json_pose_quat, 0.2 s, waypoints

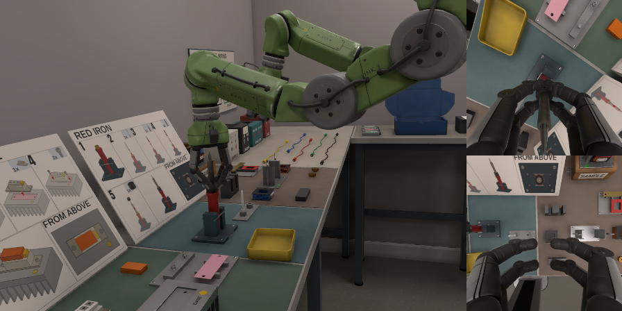R 514 -199 236, 30 0 -95, 0 -100 0, 17, tips 18 -17 131, 18 16 130, -18 16 130, -18 -16 130. L 561 55 126, 0 0 -100, 87 50 0, 0, tips 19 6 146, 18 -7 146, -18 -6 146, -18 6 146. Base. Camera 211 882 382, 33 -92 -21, -94 -32 -6
{"right": {"position": [0.514, -0.199, 0.236], "rotation": [0.000, 0.989, -0.002, 0.150], "gripper": 0.017, "thumb": [0.018, -0.017, 0.131], "index": [0.018, 0.016, 0.130], "middle": [-0.018, 0.016, 0.130], "ring": [-0.018, -0.016, 0.130]}, "left": {"position": [0.561, 0.055, 0.126], "rotation": [0.002, -0.500, -0.866, 0.000], "gripper": 0.000, "thumb": [0.019, 0.006, 0.146], "index": [0.018, -0.007, 0.146], "middle": [-0.018, -0.006, 0.146], "ring": [-0.018, 0.006, 0.146]}, "base": [0.000, 0.000, 0.000]}

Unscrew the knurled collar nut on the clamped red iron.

{"right": {"position": [0.513, -0.198, 0.237], "rotation": [-0.001, 0.989, -0.005, 0.150], "index": [0.018, 0.017, 0.131], "middle": [-0.018, 0.017, 0.131], "ring": [-0.018, -0.017, 0.131]}, "left": {"position": [0.561, 0.056, 0.127], "rotation": [0.002, -0.091, -0.996, 0.001], "gripper": 0.001, "thumb": [0.019, -0.001, 0.143], "index": [0.018, 0.004, 0.141], "middle": [-0.018, 0.006, 0.141], "ring": [-0.018, -0.006, 0.141]}, "base": [0.000, 0.000, 0.001]}
